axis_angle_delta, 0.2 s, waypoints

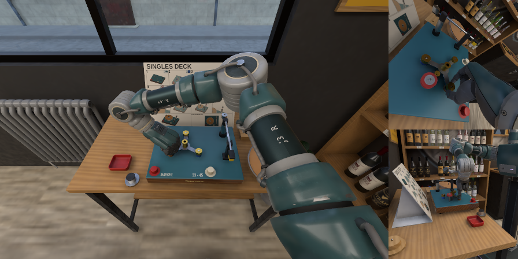R 492 -26 881, 0 0 -100, -47 -88 0, 10, tips 17 29 124, 16 64 125, 7 45 63, -10 42 57, -22 41 52. Base. Camera 133 -23 1345, 67 -18 -72, -26 -97 0

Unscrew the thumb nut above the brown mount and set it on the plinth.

position: -0.1 0.0 0.1; rotation: -0.01 0.00 1.00 27.0; gripper: 0.0; thumb: -0.2 1.3 -0.4; index: 0.2 -1.1 -0.3; middle: 0.0 0.0 0.0; ring: -0.1 0.1 -0.1; little: 0.1 -0.1 0.0
base: 0.0 0.0 0.0
